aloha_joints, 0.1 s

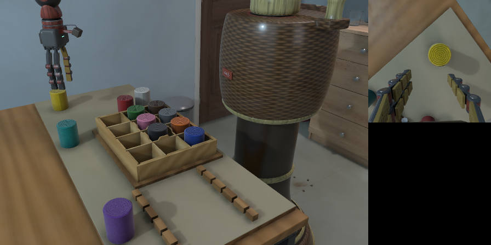R joints 20 50 29 55 0 45 10, 717 -245 896, 0 0 -100, -50 -87 0, 74. Torso joints 366. Base. Camera 757 877 1257, -36 -81 -45, -91 41 0
[0.345, 0.880, 0.509, 0.962, 0.005, 0.786, 0.173, 0.56, 0.366, 0.000, 0.000, 0.000]

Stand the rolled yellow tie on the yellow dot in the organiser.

[0.381, 0.981, 0.448, 0.861, -0.001, 0.840, 0.142, 0.56, 0.366, 0.000, 0.000, 0.000]
